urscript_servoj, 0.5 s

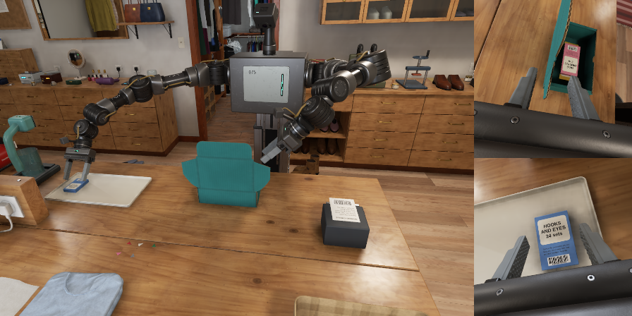R joints 84 57 -111 40 -26 26 -92, 683 -686 45, 67 6 -74, 8 -100 0, 71. L joints 108 27 -114 74 -33 42 -103, 659 98 216, 5 -71 -71, -99 -10 3, 44. Torso joints 746. Base. Camera 1479 243 638, -85 -25 -46, -27 96 -3
servoj([1.4724, 1.0026, -1.9393, 0.6924, -0.4521, 0.4488, -1.5993]) # right
rq_move(91) # right
servoj([1.8768, 0.4717, -1.9820, 1.2968, -0.5792, 0.7280, -1.7992]) # left
rq_move(154) # left
set_torso([0.746])
set_base([0.000, 0.000, 0.0000])

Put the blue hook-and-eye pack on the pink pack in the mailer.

servoj([1.4043, 0.9745, -1.9261, 0.6371, -0.4007, 0.4719, -1.5934]) # right
rq_move(98) # right
set_base([0.000, 0.000, 0.0002])
